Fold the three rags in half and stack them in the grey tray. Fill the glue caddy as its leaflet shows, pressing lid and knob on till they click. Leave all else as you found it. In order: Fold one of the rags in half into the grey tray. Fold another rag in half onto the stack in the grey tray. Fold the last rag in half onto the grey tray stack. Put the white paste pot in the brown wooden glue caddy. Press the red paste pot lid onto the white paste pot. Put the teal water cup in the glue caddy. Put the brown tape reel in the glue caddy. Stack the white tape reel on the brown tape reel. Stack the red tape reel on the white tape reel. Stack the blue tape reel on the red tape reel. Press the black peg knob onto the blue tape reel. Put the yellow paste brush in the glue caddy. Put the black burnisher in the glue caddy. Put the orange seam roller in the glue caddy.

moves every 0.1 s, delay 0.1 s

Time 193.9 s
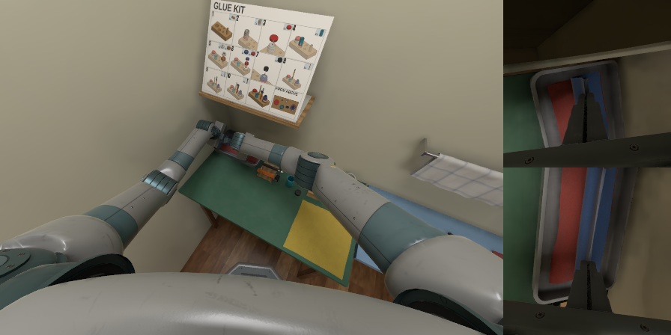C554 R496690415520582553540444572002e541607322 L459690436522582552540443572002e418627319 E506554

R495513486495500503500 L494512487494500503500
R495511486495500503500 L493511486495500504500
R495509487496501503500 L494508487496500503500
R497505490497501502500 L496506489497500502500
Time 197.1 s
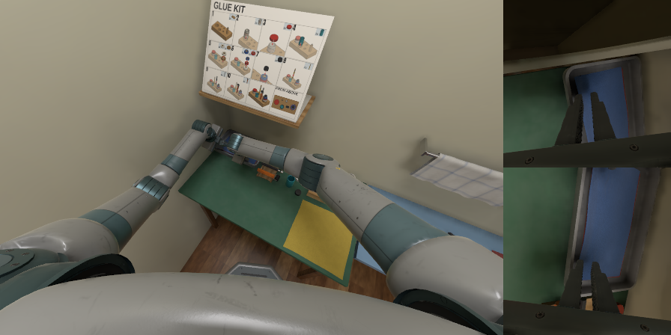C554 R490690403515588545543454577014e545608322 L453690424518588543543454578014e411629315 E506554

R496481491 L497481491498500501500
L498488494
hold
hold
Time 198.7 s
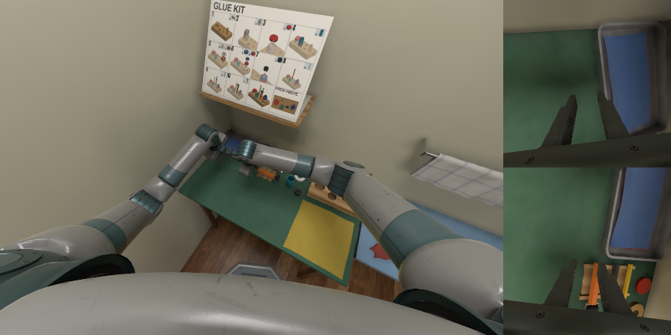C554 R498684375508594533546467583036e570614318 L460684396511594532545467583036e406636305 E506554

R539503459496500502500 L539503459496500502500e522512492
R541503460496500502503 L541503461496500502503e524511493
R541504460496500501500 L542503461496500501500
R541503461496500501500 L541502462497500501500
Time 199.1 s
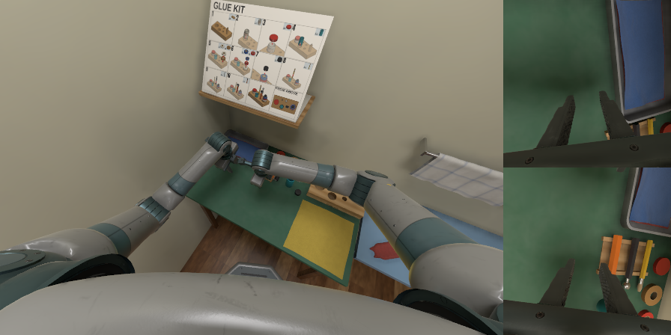C554 R510685361505596529547472584043e585617311 L472686382508596527546472584043e412640301 E506554

R540503461496500501500 L541503461497500501500
R541503461497500501505 L540503461497500502505
R540503461497500502500 L540502462497500502500
R541503461497500502500 L540503462497500502500
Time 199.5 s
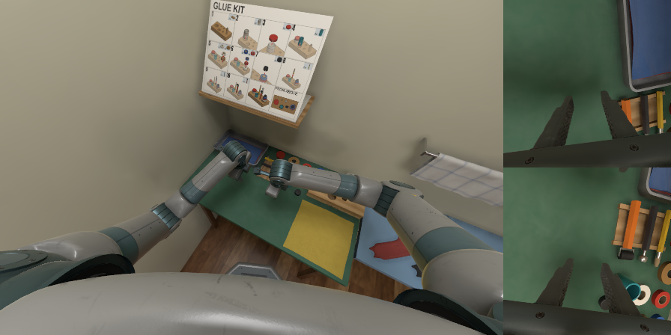C554 R522687350504597525547476585048e601618303 L485687370507597524547475585048e421644298 E506554

R540503462496501502500 L541503461496500502500e531507493
R540503462496500501504 L541503461496500502504e531506492
R539503462496500501500 L540502462e532505492
R540503461497500501500 L539503462497500501500e533505489
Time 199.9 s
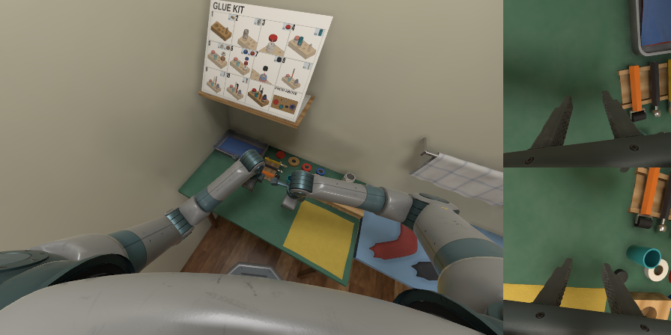C554 R537688335501598522548480586052e615616292 L500688356504598520547481586052e431647295 E506554

R531502469 L531502469e521500498
R518500481 L519500481e503492514
R505500493499500500500 L506499493499501500500e487485528
Le480481535
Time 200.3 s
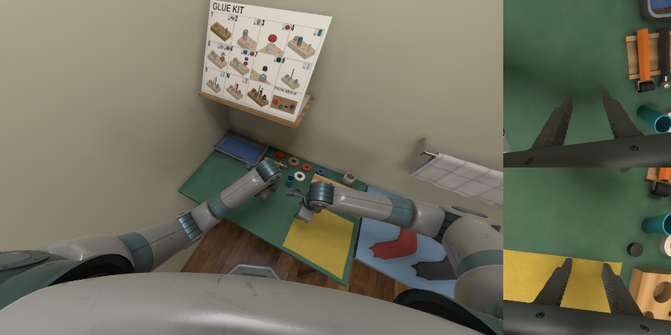C554 R548689325500598519548483586052e626613282 L511689345503598518547483587052e438648294 E506554

Le479478536
Le480476536
Le482473536
R501499497500500500503 L500499498500500500503e485472535
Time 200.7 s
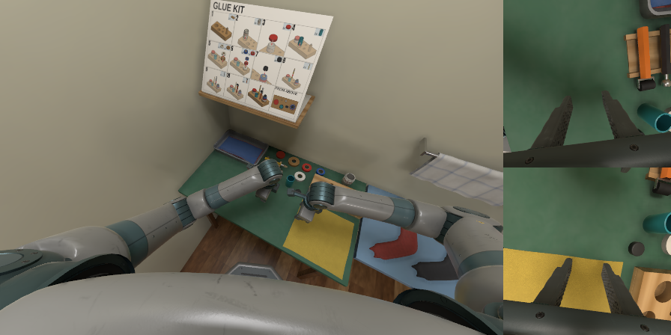C554 R549689324500598518548484586052e627613281 L512689345503599517548484586052e432641305 E506554

R511500489499500501500 L510500489499500500500e499476529
R524501477498500501500 L523502478498500501500e517488515
R536503468497500501500 L536503468496500501500e534499502
R541504464497500502500 L542504464496500501500e543505494
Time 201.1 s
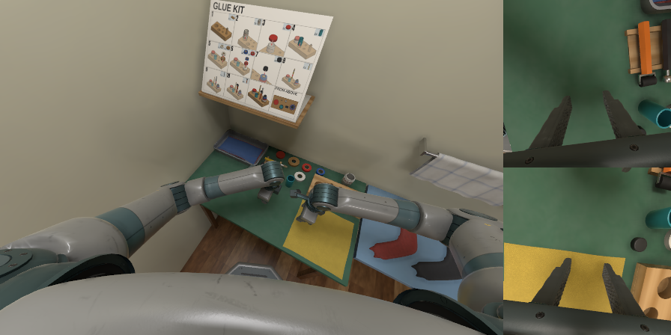C554 R552689321500598517548485586055e631611278 L515690342502599516548485586055e431633314 E506554

R543505464497500502500 L544505465496500502500
R544506466497500502500 L543506466496500502500
R543506467496500502500 L543506467
R543506467496500502500 L543506467497500501500e546502486
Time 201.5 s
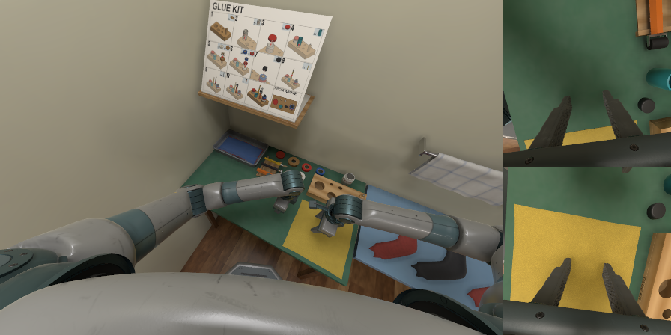C554 R566691309497599514548489587055e642604265 L529691331500599512548490587055e446635312 E506554

R543506467496500502500 L543506467497500501500e547499486
R542506468496500502500 L542506468496500502500
R535508472496500502500 L535508472496500502500
R526511478496500502500 L526511478496500502500
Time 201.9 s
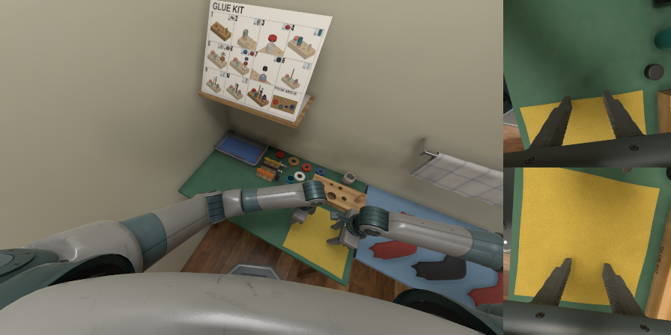C554 R581694298495599509548494587055e651593252 L544694319498600508548494587055e461635307 E506554

R515513486497500501500 L515513486497500501500
R507515491497500501500 L507515492497500501500
R501513495 L502513496
R499510497 L500511498
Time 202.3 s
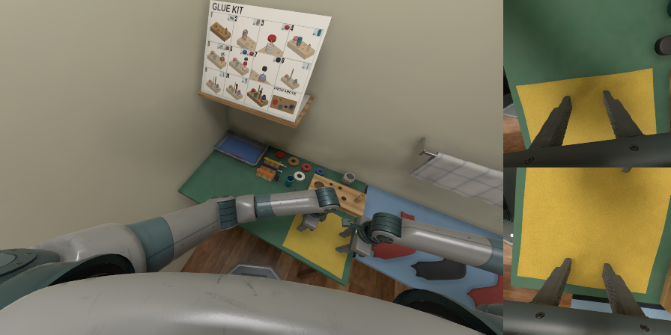C554 R588698293493600505549499587055e653589247 L551699314495600503548499588055e470635303 E506554

R499507498 L499507499
R500504499 L499505499
hold
R500501500500500500497 L499502499500500499497
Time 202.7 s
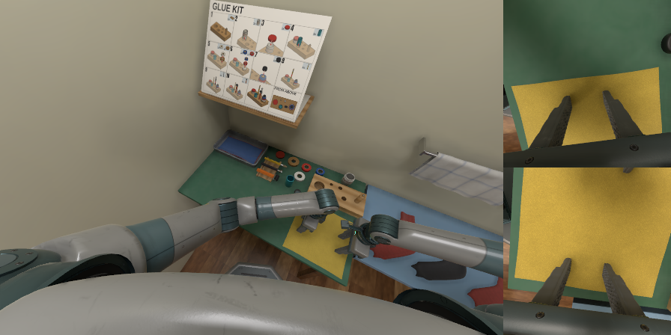C554 R588702292492600504548500587055e652591247 L551702313495600503548500588055e470636301 E506554

R500501500500500500496
L499502500500500500500
R499501499500500500503
hold
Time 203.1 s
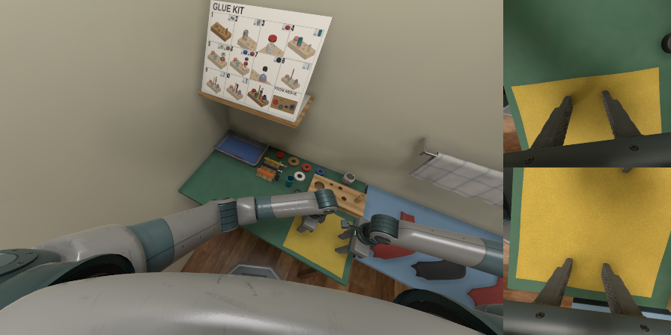C554 R588702292492600504548500588051e653591247 L552702313496600503548500588053e470636302 E506554

hold
R499501499500500500491 L499502499500500500493
hold
hold
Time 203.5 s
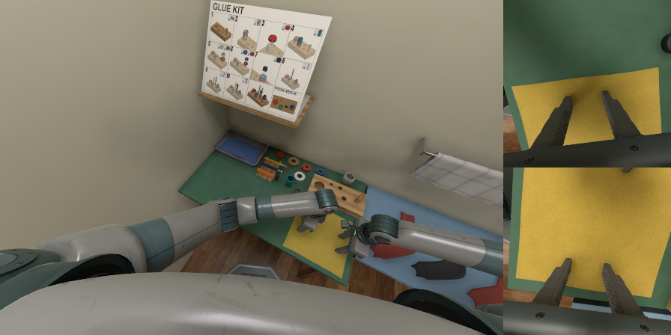C554 R588702292492600504548500588053e653591247 L552702314495600503548500588046e471636302 E506554

hold
R499501499500500500493 L499502499500500500492
hold
R500501499500500500497
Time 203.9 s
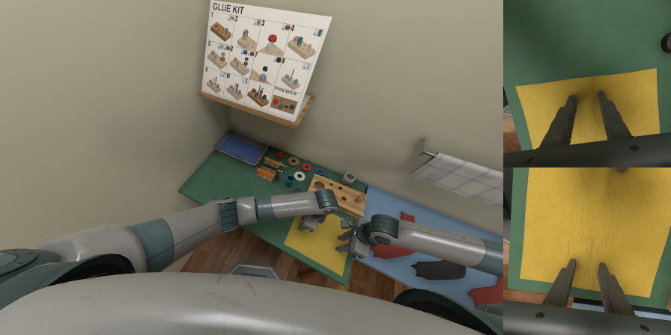C554 R588702292492600504548500588039e653591247 L552702314495600503548500588038e471636301 E506554

hold
R500501500500500500494 L499502499500500500492
hold
hold
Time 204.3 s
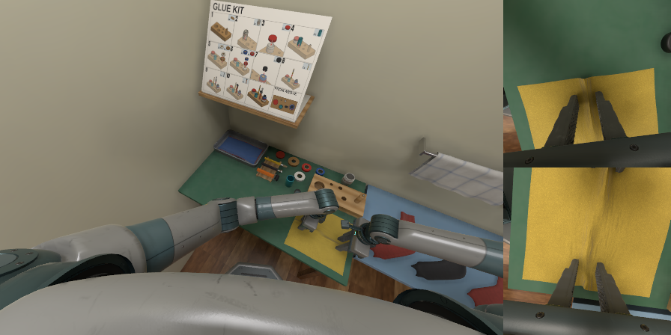C554 R588702292492600504548500588031e653591247 L552702314496600502548500587031e471636301 E506554

R500501499500500500492 L498502499500500500492
hold
R499501499500500500492 L498502500500500501492
hold
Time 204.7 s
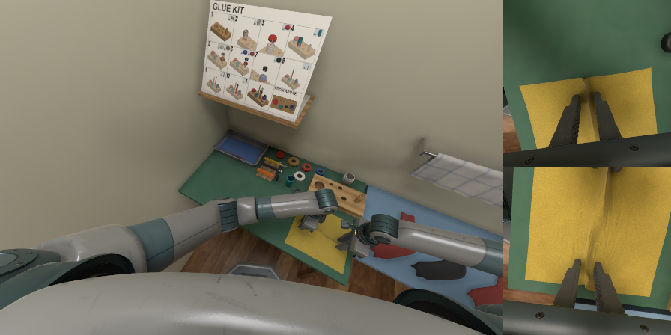C554 R588702292492600504548500588023e653590247 L552702313496600502549500587023e470636301 E506554

R500501499500501500494 L498502500500500501493
hold
R500501500500500500497
R500501500500500499500
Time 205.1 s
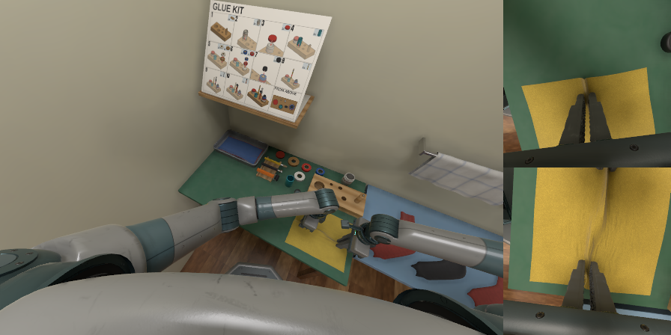C554 R588702292492600504549500587009e653590247 L552702314495600502549500587008e471636302 E506554

R500501500500500499506
hold
hold
R499501499500500500495 L498502499500500500495
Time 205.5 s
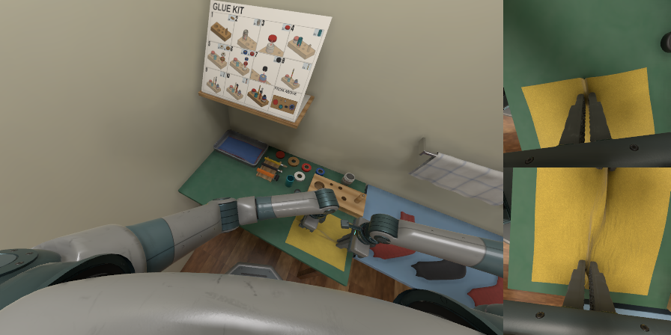C554 R588702292492600504549500587008e652591247 L552702314495600502549500587008e471636302 E506554

hold
hold
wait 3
R500499500501500500500 L498499500501500500500
R500496501502500499500 L498496500
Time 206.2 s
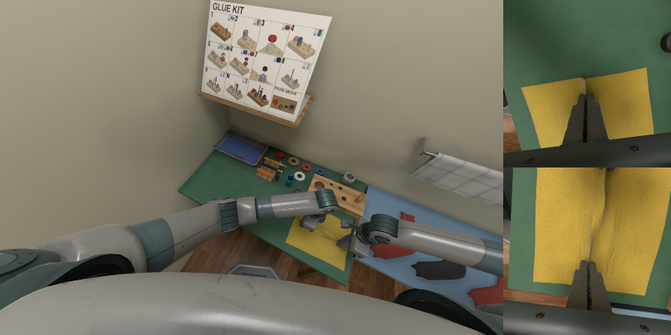C554 R588702292492600504549500587002e652591247 L552702314496600502549500587002e471636301 E506554

R501491502503500499500 L499491501503500499500e499498505
R501485503504500498500e503491499 L500485503504500498500
R502480504505500497500 L501480504505500497500
R502477505506500496500 L502477506506500497500
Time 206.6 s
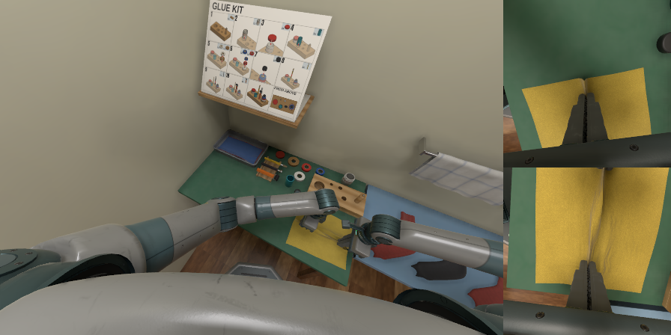C554 R589699293493600507549497587002e653589246 L552700314496600505549497587002e469636302 E506554

R502475507506500496500 L501475507507499497500
R502475510507500496500 L501474509507500496500
R501475513508500496500 L500474512508500496500
R499475515509500495500 L499475515509500495500
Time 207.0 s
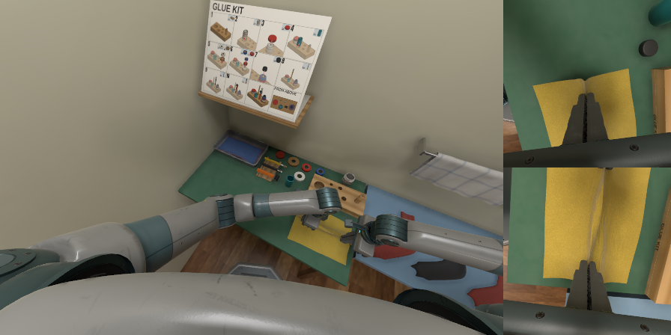C554 R590692295497599514548489587002e654586245 L553692316501599512548489587002e468635304 E506554

R498474518510500494500 L498475518510500495500e492494513
R498474520510500494500 L498475520510500495500e491493515
R497475521510500494500 L497474522510500495500
R496476522510500494500 L496475522510500495500
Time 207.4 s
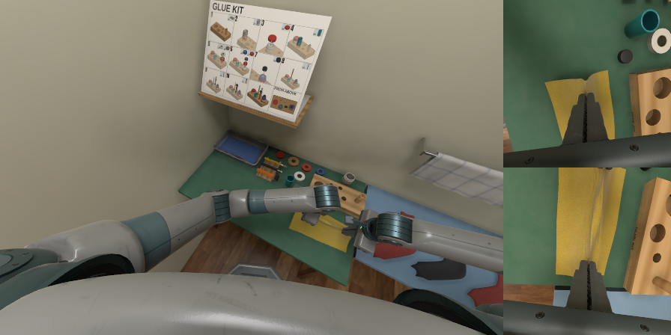C554 R590684300503597523547478585002e654585245 L553684321506597522547478585002e465633308 E506554

R493477522510500495500 L493477522510500495500
R490478523509500495500 L489479522509500495500
R486481523509500495500 L485481523509500495500
R483483524508500495500 L482483524508500496500e476495513
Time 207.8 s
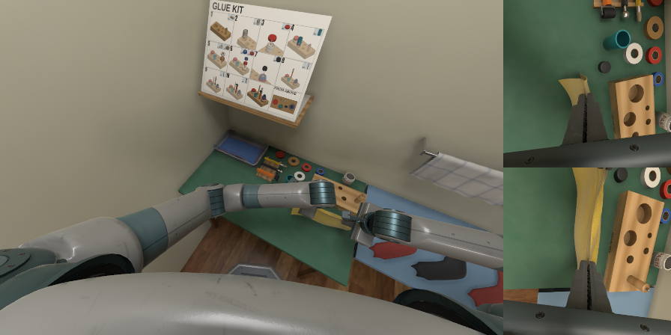C554 R588675309509593535545465582002e653587248 L551675330512593534545465582002e460631312 E506554

R481485524508500495500 L481485524508500496500e475494513
R479485524508501496500 L480485524508500496500e474494513
R479485523508501496500 L479486524508500496500e473495511
R478485523507500496500 L478485524507500496500e472495510
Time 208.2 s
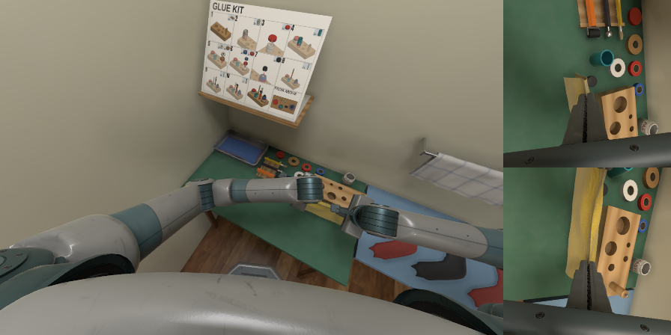C554 R582670318514589544543455578002e649594256 L545670338517589542543455578002e451630316 E506554

R477487523507500496500 L477487523506500497500e472495509
R475489523506500496500 L475489523506500497500e471495508
R474491523505500497500e477518532 L473492522505499498500e470495507
R472493522503500498500 L472493522504499498500
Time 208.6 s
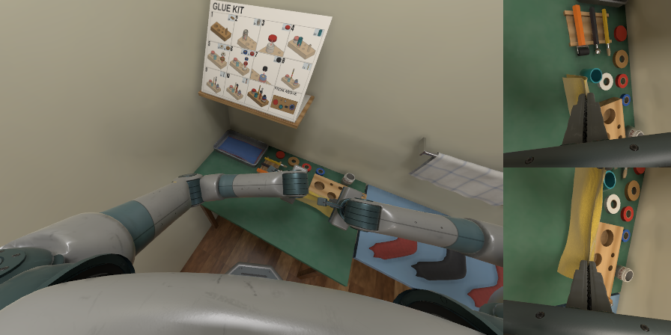C554 R575666326518584551541447574002e642602265 L538666347521585549541447574002e442628320 E506554

R471494521502500499500 L471494521
R470495521502500499500 L470495521502500499500
R470496520502500499500 L470495521502500499500e467493505
R470496520502500499500 L470496520502500499500e467492505
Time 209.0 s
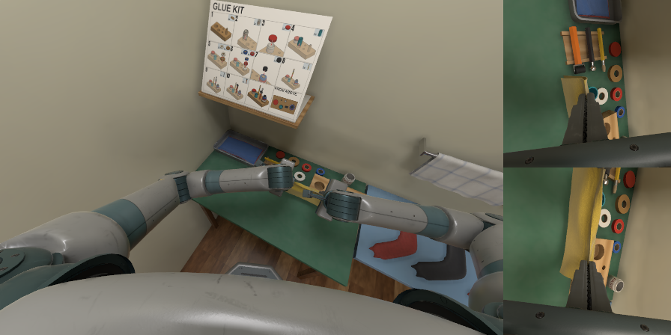C554 R566664334519583553540444572002e634608276 L529664354522583552540444573002e431627321 E506554

R473496518502500499500 L472496519502500499500
R476496516502500499500 L476497516
R482497512 L482497512501500499500
R487497508 L487497508
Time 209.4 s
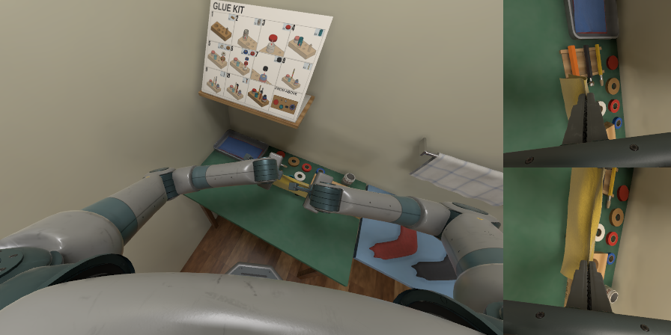C554 R557663340520581555540442571002e625612285 L520663361523581553539442571002e421625322 E506554

R493498504 L492498504501500500500
hold
hold
hold
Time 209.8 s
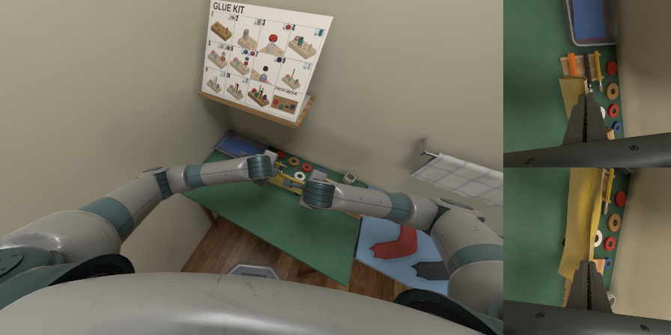C554 R553662343521581555540442571002e622614287 L516662364523581554539442571002e418624322 E506554

hold
hold
R498499499
R498500499 L498500499
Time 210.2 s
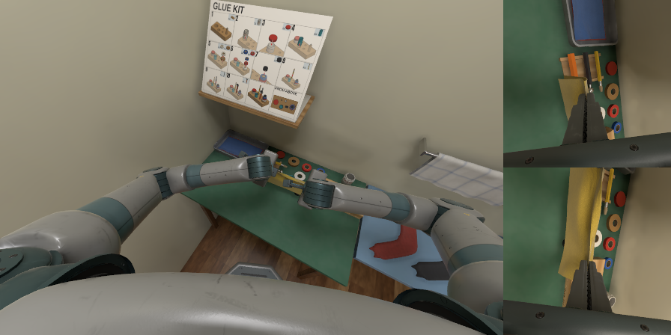C554 R553662343520581555540442571002e622614287 L516662364523581554539442571002e417624322 E506554

hold
L498500499
R499499499
hold
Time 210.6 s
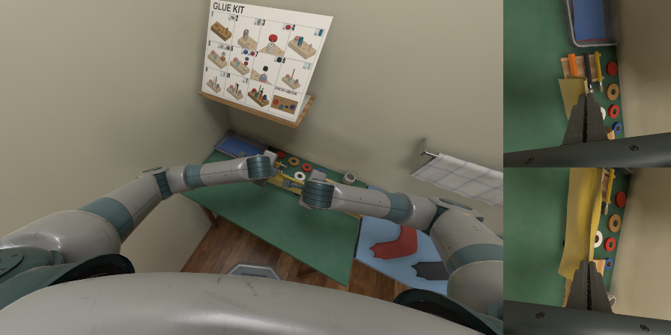C554 R553662343520581555540442571002e621614288 L516663364523581554539442571002e417624322 E506554

hold
hold
hold
hold
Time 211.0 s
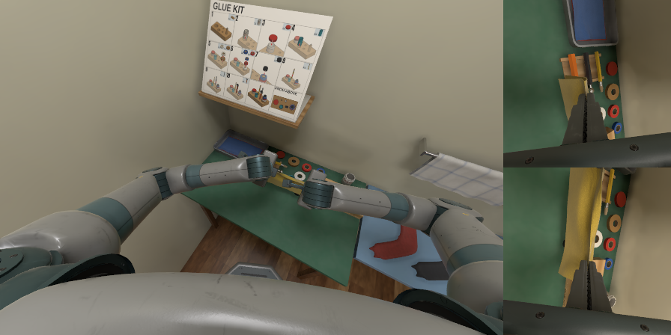C554 R553662343520581555540442571002e621614288 L516663364523581554539442571002e417624322 E506554

hold
hold
Le503514488
Le508526476
Le513536466
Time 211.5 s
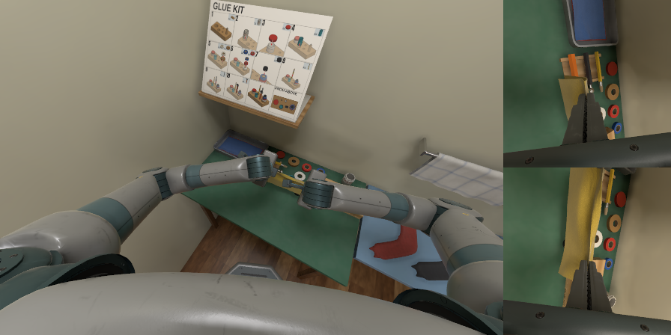C554 R553662343520581555540442571002e621614288 L516663364523581554539442571002e417625321 E506554

Le516536463
Le520535461
Le523532460
Le525530460
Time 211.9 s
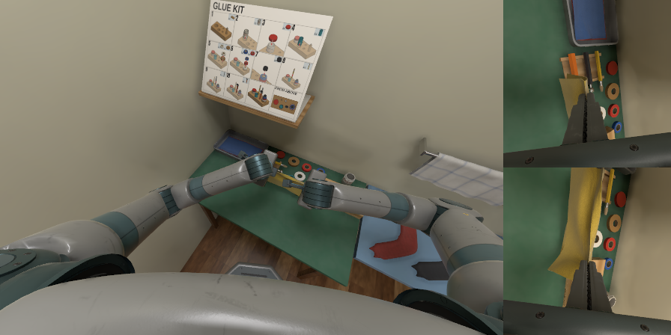C554 R553662343520581555540442571002e621614288 L516662364524581553540442571002e422637310 E506554

Le528527460
R499499499 Le531525460
Le531521462
Le523514473
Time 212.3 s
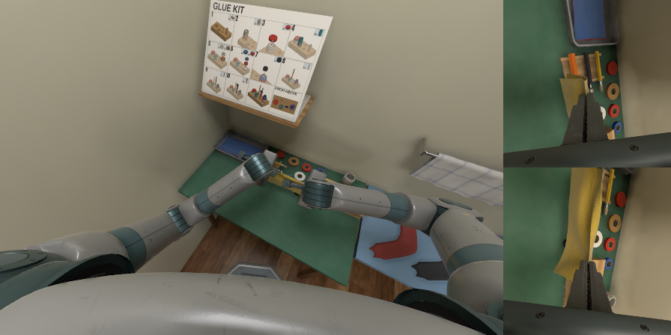C554 R553663343520581555540442571002e621614288 L516663364524581553539442571002e431647296 E506554

hold
hold
hold
hold
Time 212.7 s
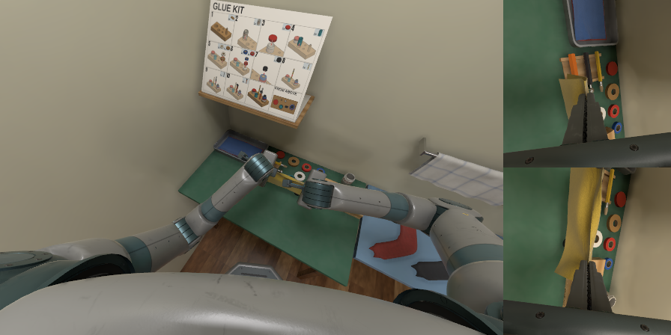C554 R553662343520581555540442571002e621614288 L516663364523581554539442571002e437650289 E506554

hold
hold
R496499501 L496499501
R492498503501500499500 L492498503
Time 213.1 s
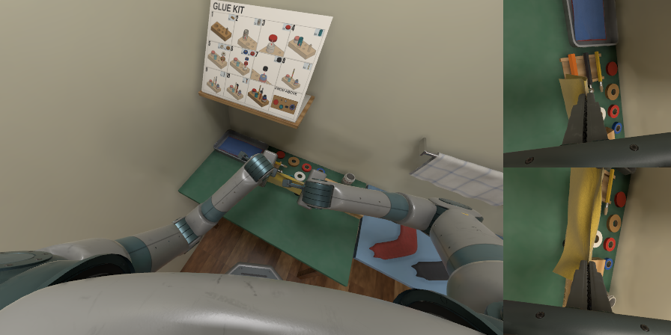C554 R553662343520581555540442571002e621614288 L516663364523581554539442571002e437650289 E506554

R486498507 L486498507501500499500
R481497511 L480497511
R475497515501500499500 L475497515501500499500
R472496517e473504522 L472497517501500499500
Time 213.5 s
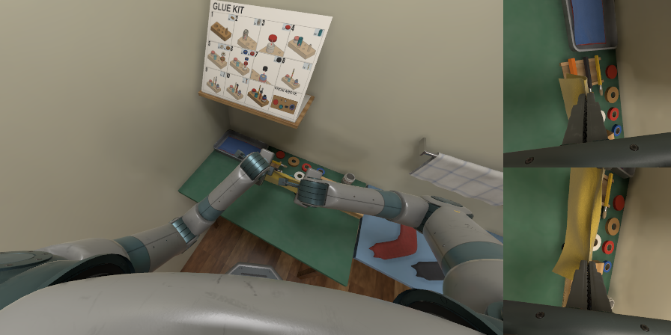C554 R549662345521580556539441570002e617615291 L512662366524581554539441571002e434650289 E506554

R470497518502500499500e471503523 L469496518502500499500
R469496518 L468496518
R468497518502500499500 L468496518502500499500
R469496518 L469496519e474494507
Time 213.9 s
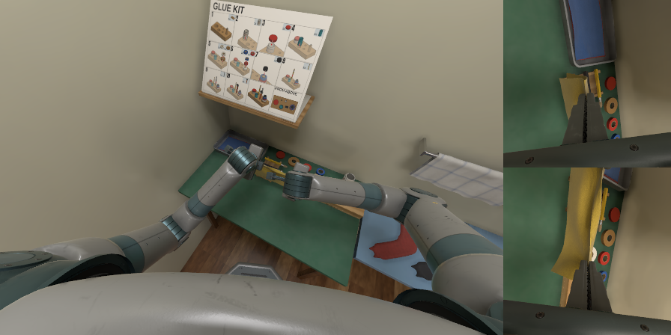C554 R540662351522579557539440570002e608617298 L503662372524580555539440570002e426649290 E506554

R469496519502500499500 L469497518502500499500e473493507
R469496519 L469496519
R470497519502499499500 L470497519502500499500
R472497520 L472497521502500499500
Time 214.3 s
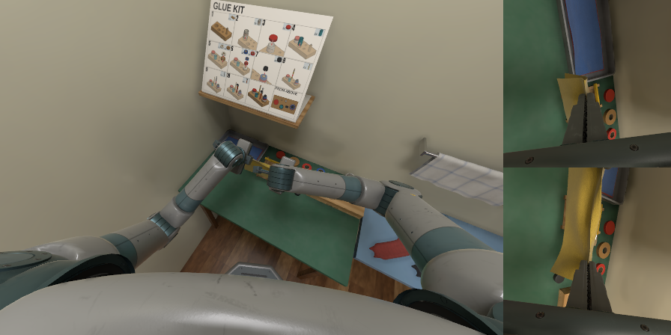C554 R531661357523578558538438569002e597618305 L494661378525579556538438569002e417647292 E506554

R476497523502500499500 L475498523
R479497525502500499500 L479498525502500499500
R482499527503500499500 L482498527503500499500
R484499528 L484499528
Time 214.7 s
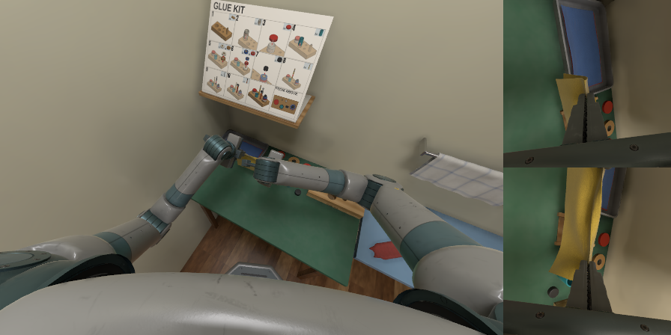C554 R521660366524577559537436568002e587617310 L484660387526577558538437568002e412644294 E506554

R486499529503500499500 L485499529503500499500
R486499529503500499500 L485499529503499499500e493490512
R486500529503500499500 L485499529
R486500529503499499500 L485499530503500499500
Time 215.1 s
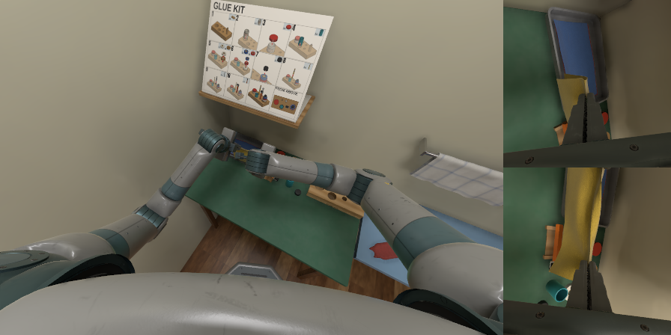C554 R516660375525575561537434566002e580616314 L479660396527576560537435566002e409642297 E506554

R486499529e482491512 L486499529503500498500
R487499529503500499500e481490512 L486499529
R487499529503500499500 L486499529503500499500
R487499529503500499500 L486499529503500499500
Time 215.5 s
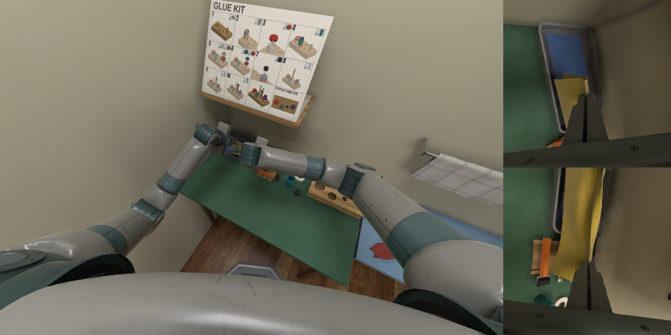C554 R510660387526573563535432564002e574613318 L473660408528573562535432564002e407639301 E506554

R487499529 L487499529
R489500529502500499500 L488500529502500499500
R491501528502500499500 L491501528502500499500
R494502528503500499500 L493502528503500499500
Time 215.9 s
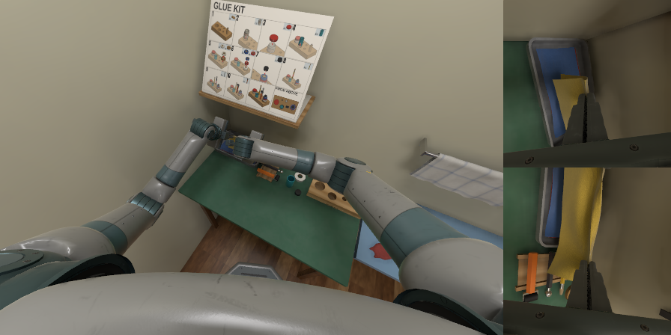C554 R506661397527571565534430563002e566611321 L469661418529571564535430562002e406636305 E506554

R496502527 L495503527
R498503526 L497503526502499499500
R498503526502500499500 L498503526502499499500
R499504526502500499500 L498503526e509488517
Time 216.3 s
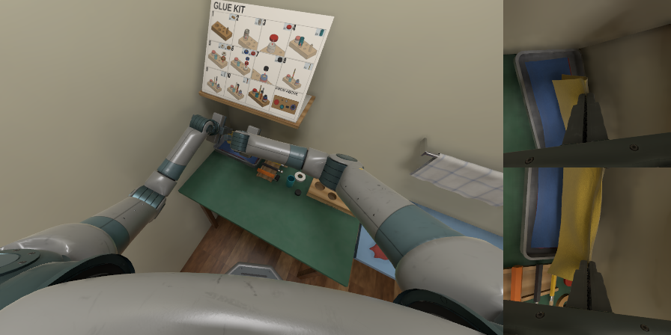C554 R504662407527569567534428561002e560609322 L467662428530569565534428561002e409633309 E506554

R498504525 L498503526502500500500
R498504525502499500500 L497503526502500500500
R499504524502499500500 L498504525502500499500
R500504523502500499500 L499504523
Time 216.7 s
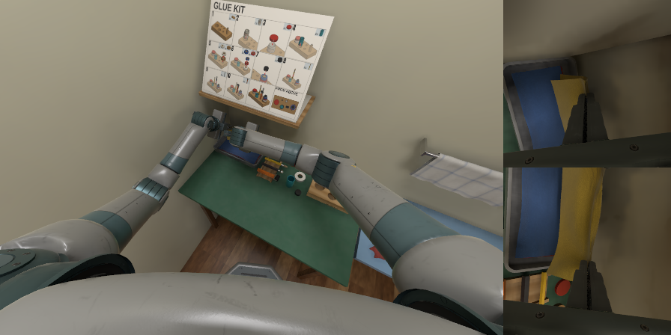C554 R503664416528568568533427560002e554607323 L466664437531568566533427560002e411629314 E506554

R502504521 L501504521
R502505519 L502504518501500500500
R504505516501500500500 L503505516
R505506514 L504505514
